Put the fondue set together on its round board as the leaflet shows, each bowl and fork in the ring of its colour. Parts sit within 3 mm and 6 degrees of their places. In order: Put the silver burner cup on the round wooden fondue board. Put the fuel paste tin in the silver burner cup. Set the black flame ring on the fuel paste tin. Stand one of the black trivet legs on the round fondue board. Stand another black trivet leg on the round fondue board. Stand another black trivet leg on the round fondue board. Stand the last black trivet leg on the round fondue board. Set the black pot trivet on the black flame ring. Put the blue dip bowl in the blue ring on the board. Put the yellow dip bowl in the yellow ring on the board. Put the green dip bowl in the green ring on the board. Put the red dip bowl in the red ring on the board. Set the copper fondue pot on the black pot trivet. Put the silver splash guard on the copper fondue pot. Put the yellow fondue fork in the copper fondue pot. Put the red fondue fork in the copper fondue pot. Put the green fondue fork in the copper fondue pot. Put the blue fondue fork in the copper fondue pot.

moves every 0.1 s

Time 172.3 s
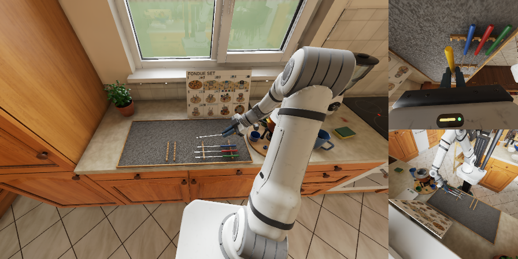C549 R541651372434575498513509401010e562536316

R520464504514486496500
R519464504514486496500
R519465505513486495500
R520465505513487495500
R519464504514487496500
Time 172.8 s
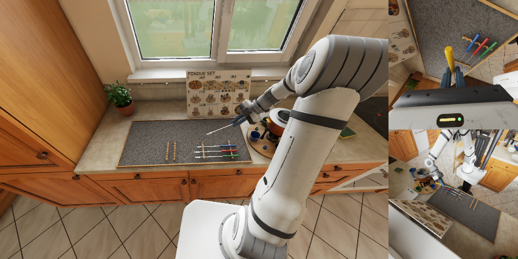C549 R551633374440580502538530413010e560529305

R520464505514486496500
R520464505513486496500
R519465505513487495500
R519464505514487495500
R519464504514487496500
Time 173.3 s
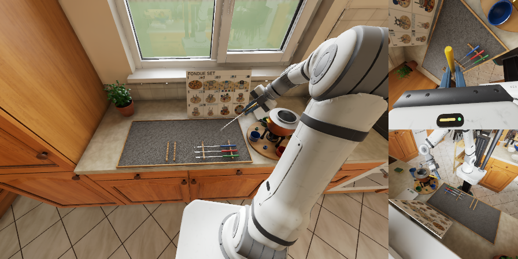C549 R561614377446584509560546435010e559524296

R519464505514486496500
R519464505513486496500
R519464505513487495500
R519464505514487495500
R519464505514487496500
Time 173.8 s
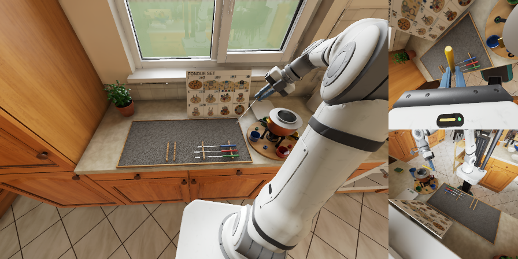C549 R572595380449585517577553464010e560522290

R520465505514486496500
R521467506513486496500
R523471507513487496500
R525476507514487496500
R529481507514487495500
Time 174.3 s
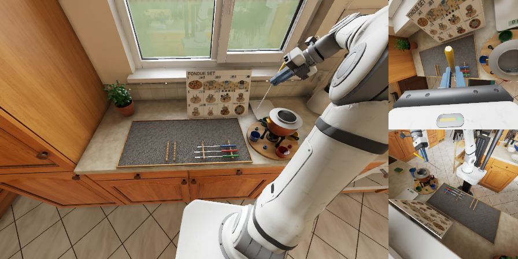C549 R583579383450583525585552498010e563523290

R532485507514487495500
R535491509514487496500
R537496509514486496500
R539499509513487496500
R539499510513487496500
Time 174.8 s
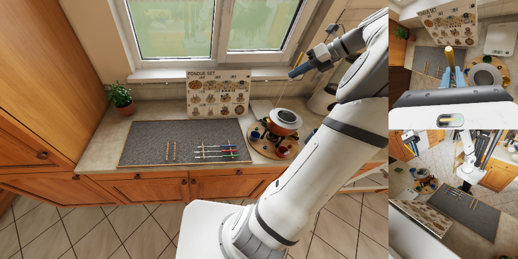C549 R602575387449579534585541531010e573528295

R539500510514487495500
R539500509514487495500
R539499509514487496500
R539499509514486496500
R538503509514487496500
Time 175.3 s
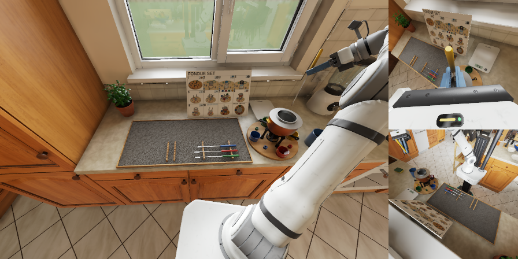C549 R622574392446574540577523560010e589539304

R534507508514487496500
R526517506513487496500
R518527505512488496500
R510533503509492497500
R505534501506495498500
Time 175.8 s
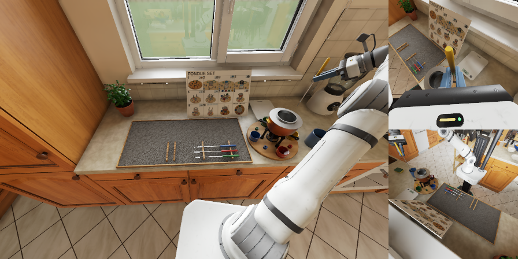C549 R635584395442568544563503578010e600551308

R502534500
R501535500
R501535500
R500533499
R500526500
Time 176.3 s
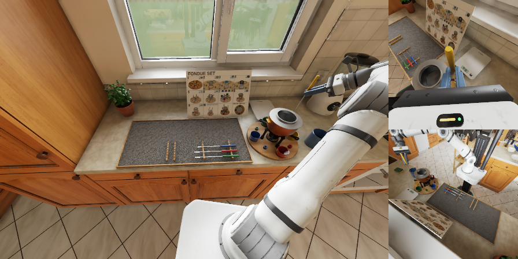C549 R635603395441568544561501579010e601552309

R500518500
R500509500
hold
hold
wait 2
R495502503
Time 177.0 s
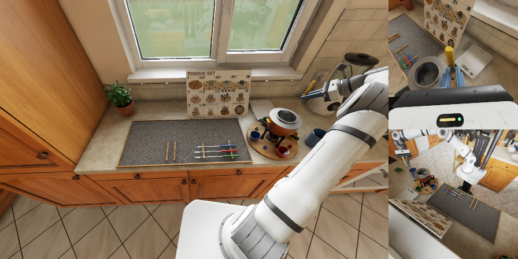C549 R635608396441568544561501579010e601553309

R491504507
R491506507
R495506505
R498506502
R499506500
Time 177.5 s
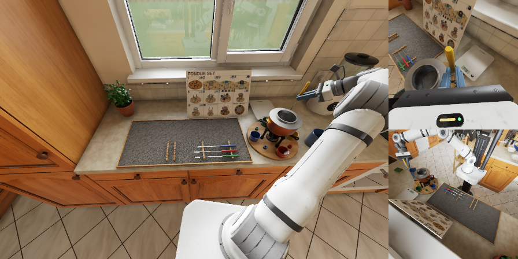C549 R632610398441568544561501579010e600553310

R500504500
hold
R500500500
hold
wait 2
R500510499
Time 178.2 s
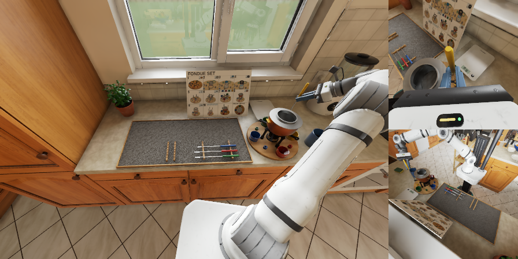C549 R632612398441568544561501579010e600553310

R500521499
R501530500
R501531500500500499500
R500526499
R499519499
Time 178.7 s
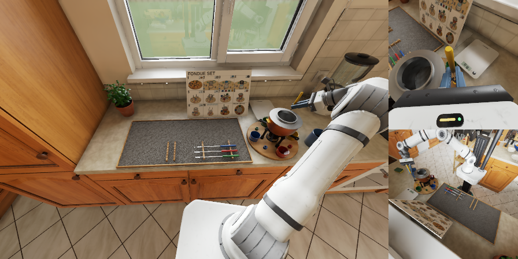C549 R632625398442568544561501579010e602556312

R500513499
R500510500
R500509500
R500508500
hold
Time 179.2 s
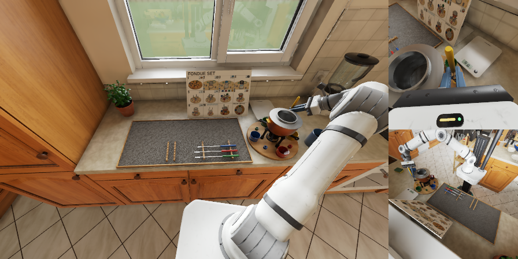C549 R632631398442568544561501579010e603558313

hold
hold
R500500499500500500507
hold
R500500500
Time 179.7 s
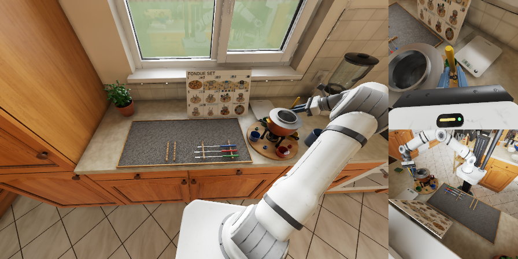C549 R632631398442568544561501579017e603558313

hold
hold
hold
R507491494
R515482488
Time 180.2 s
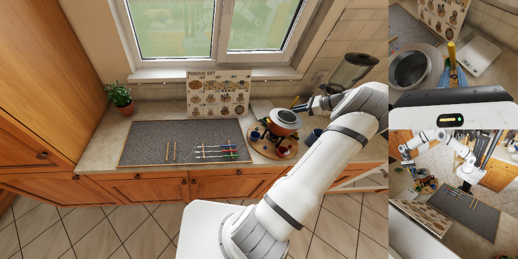C549 R634629396442568544561501579017e603558312

R522473482
R523470480
R515469481497503501500
R503470483493507503500
R488477485489511504500
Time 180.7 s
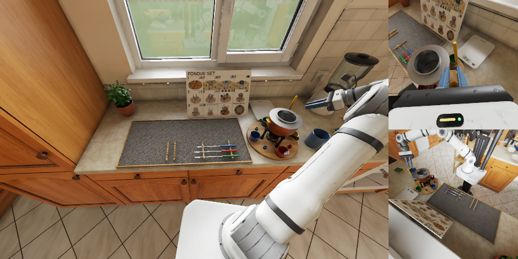C549 R641614387443570544566507574017e604553306

R478487485487513504500
R473495483486513504500
R472498481486513504500
R473500480486513504500
R473500480486513505500
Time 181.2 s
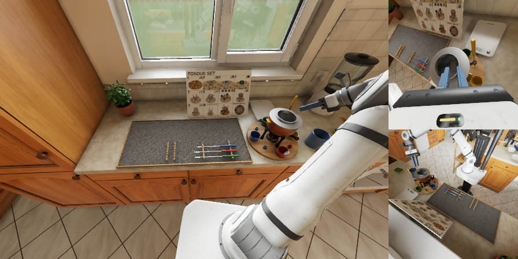C549 R627612378448576539581529552017e592539299

R472500481486513505500
R471500483486513504500
R470501485486513504500
R470500488486513505500
R470500492486514505500
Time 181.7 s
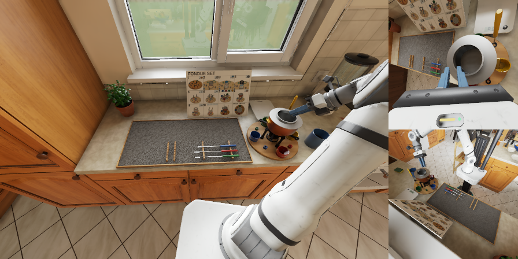C549 R611612370450581531587545521017e580530293

R468500495486513504500
R466500498487513504500
R466501500487513504500
R467502500486513505500
R468504500486514505500
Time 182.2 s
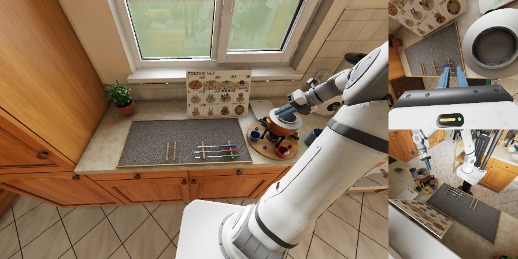C549 R594613369451584523584553488017e570525291

R469507499486514505500
R470510497487513504500
R471513496487513504500
R472516495487513505500
R474519493486514505500
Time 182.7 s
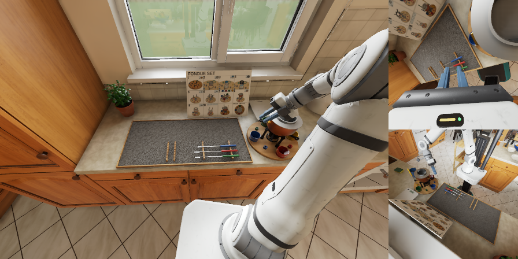C549 R579620367449585514573552455017e565524291

R475522492486514505500
R475522492487513505500
R475522492487513504500
R475522492486513504500
R474522492486513505500
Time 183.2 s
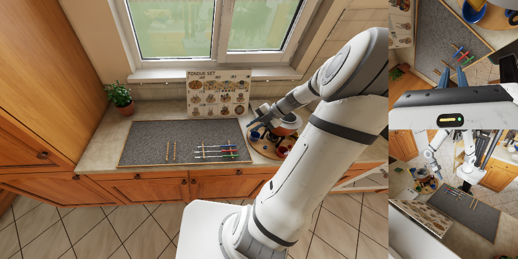C549 R566632363445583506555542427017e563525295

R475522492487514505500
R475522492487514504500
R474521492487513504500
R474521492486513505500
R475522492486514505500
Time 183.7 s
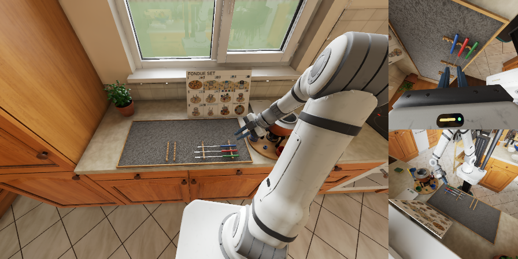C549 R552643359439579500531524408017e563528301

R475522492486514504500
R475521492487513504500
R475521493487513505500
R477521494488512504500
R481519495490510503500
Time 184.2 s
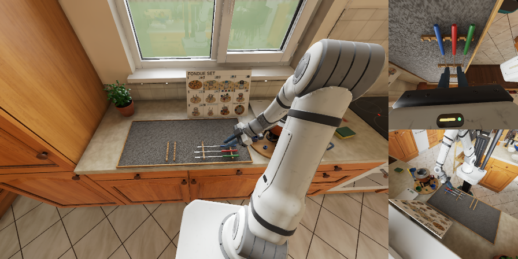C549 R539655355433574497508503400017e562532310

R488517496494506502500
R496515498
R500509500
hold
hold
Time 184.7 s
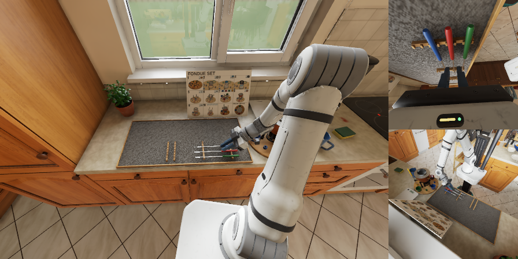C549 R537659354432573497504499400017e563535314

hold
R500500500
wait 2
R500507500500500501507
R500515500
R501517500
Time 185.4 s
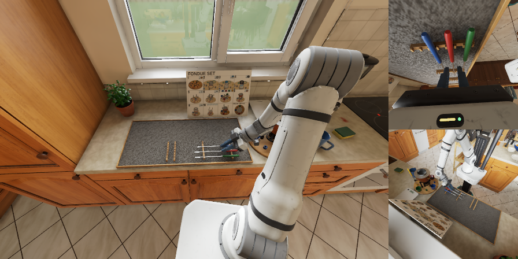C549 R537662354431573497504500400024e564537317

R500515500
R500512500
R500511500
hold
hold
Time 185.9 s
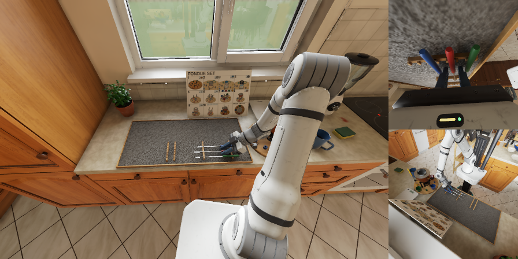C549 R537669354431572497504500400024e565541321

hold
hold
R500500500500500500485
hold
hold
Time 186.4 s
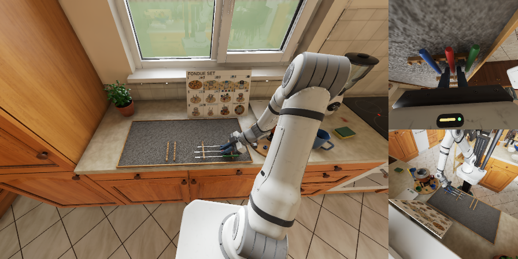C549 R538668355431573497504500400012e565541321

hold
hold
hold
R500490500500500500497
R500479500
R503472500501499499500
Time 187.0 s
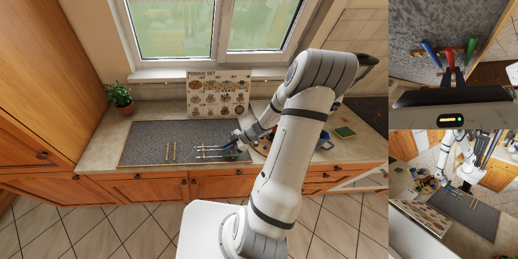C549 R538663355431573497504500400010e564539318

R507470500503497498500
R515468501507494495500
R523467500510490492500
R527466500512488490500
R528466501512488490500
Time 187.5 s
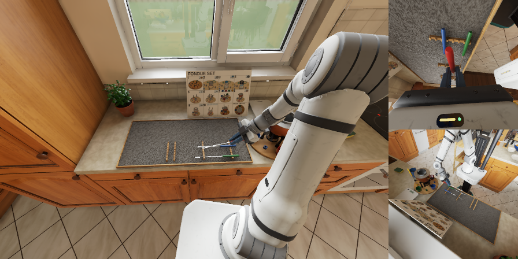C549 R548646355441581500520514403010e561528303

R528466501512488490500
R528466501512487490500
R528465501513487490500
R528466501513487490500
R528465501512488490500
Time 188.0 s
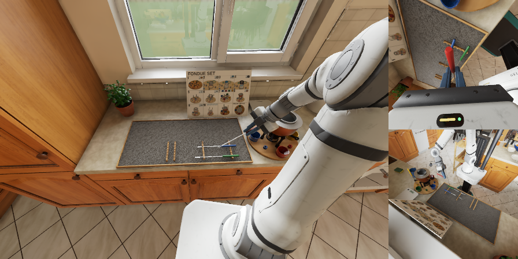C549 R563628355456589508545530416010e556520286

R528466501512488490500
R528465502512488490500
R528466501512488490500
R529468500513488490500
R529471497513487490500
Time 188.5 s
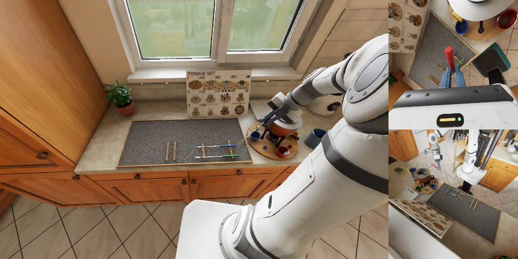C549 R578611356469593521567537436010e552517274

R530475494512487490500
R532480491512488490500
R534486486512488490500
R534491482513488490500
R535495480513488490500
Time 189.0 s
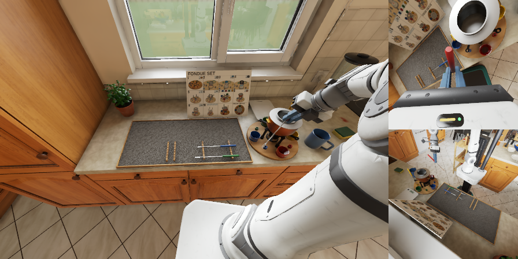C549 R595603349479591537586535462010e549516265

R536497480512488490500
R536499484512488490500
R536499490512488490500
R535499498512488490500
R536499506512487490500
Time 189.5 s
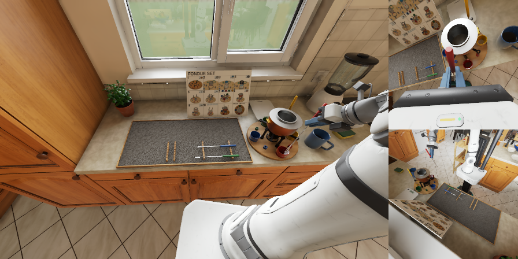C549 R613602344484584552596525489010e551516264

R535500514512487490500
R535499521513488489500
R534498526513488489500
R533499527513488490500
R529504525511490492500
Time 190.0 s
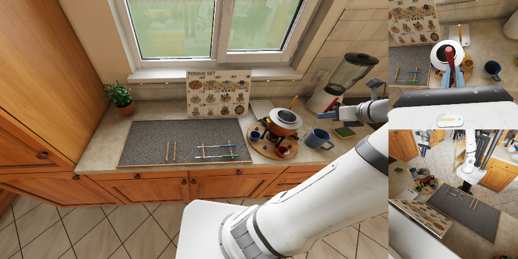C549 R631602356485573567599507515010e566519272

R523510520509492493500
R513513512
R505514504
R500509500501500500500
hold
